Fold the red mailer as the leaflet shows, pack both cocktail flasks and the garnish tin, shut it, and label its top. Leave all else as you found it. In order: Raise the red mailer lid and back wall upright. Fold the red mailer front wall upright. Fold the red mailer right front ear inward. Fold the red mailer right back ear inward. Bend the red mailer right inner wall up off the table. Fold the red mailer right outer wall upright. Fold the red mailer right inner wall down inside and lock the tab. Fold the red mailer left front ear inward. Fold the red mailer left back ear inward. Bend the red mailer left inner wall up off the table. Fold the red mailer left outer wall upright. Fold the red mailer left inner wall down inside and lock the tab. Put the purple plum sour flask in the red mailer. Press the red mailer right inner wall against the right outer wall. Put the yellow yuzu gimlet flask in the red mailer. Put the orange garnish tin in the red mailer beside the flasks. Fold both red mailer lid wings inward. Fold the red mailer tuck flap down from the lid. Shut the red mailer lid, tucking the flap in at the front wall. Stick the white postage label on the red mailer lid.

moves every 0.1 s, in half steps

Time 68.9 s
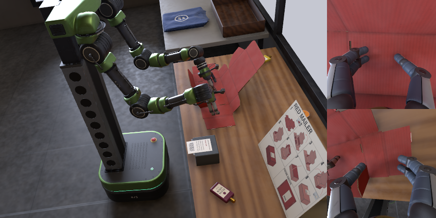C542 R530788561528594520500521402073t500454646i512544646m488544646e433767555 L532805627538592507503506400057t500538646i512463646m488465647e430769665

R612506453483482480500 L497468502498486508500
R617510462484480477500 L502468499494476510500t500502501m500498500
R617510466484482477500 L503482501493466511500t500498499m500499499
R618512468484482477500 L504496500491462512500
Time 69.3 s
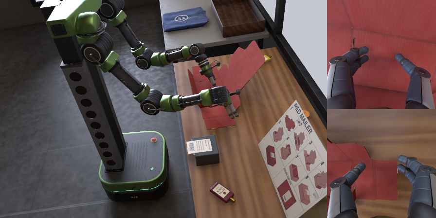C542 R552790554538591515514511402073t500454646i512544646m488544646e448759550 L533801627530595509519503402060t500540647i512463646m488463647e432768664

R608528479484486481500 L507502500491462512500
R590552496486490488500 L510504501489462513500
R564564518490498494500 L508504502490462515500
R537562539493502500500 L508502502490462515500
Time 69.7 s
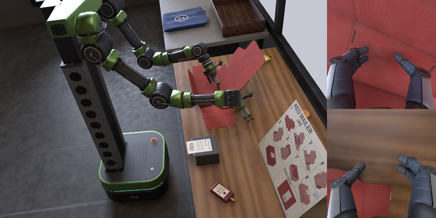C542 R568799553543589511519502402073t500454646i512544646m488544646e461749549 L534802626519598509541500409059t500539646i512463646m488462647e435767663

R512544556496506505500 L505502501489462513500
R494520561498506508500 L505502501489462513500
R486502552500506507500 L505502501491462512500
R489496532t500500499 L508502502492462514500
